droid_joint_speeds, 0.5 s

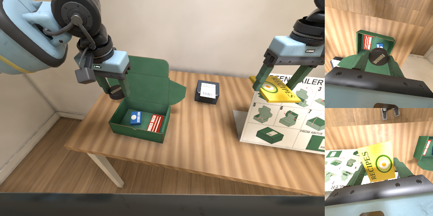R joints 137 55 -108 105 112 -96 48, 426 -301 1182, -3 0 -100, -1 100 0, 79. L joints 106 36 -72 110 -88 104 -118, 435 138 1153, 14 -4 -99, 23 97 0, 52. Torso joints 496. Base. Head 1 47. Camera 122 1 1419, 68 1 -74, 1 -100 0

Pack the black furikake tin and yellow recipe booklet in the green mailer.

[-0.25, 0.12, 0.70, 0.17, -0.14, -0.30, 0.20, 0.31, 0.09, -0.02, 0.22, 0.16, -0.03, 0.16, 0.14, 0.54, -0.082, 0.000, 0.000, 0.000, 0.00, 0.00]
